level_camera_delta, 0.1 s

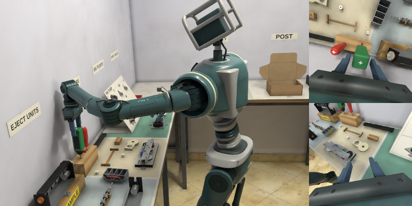R -33 647 1654, -63 64 -43, -56 0 83, 51. L -396 563 1319, 1 100 2, -14 2 -99, 58. Base. Camera 780, -2 32 95, 100 6 0

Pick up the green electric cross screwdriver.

L500532500500500500500 B500500500
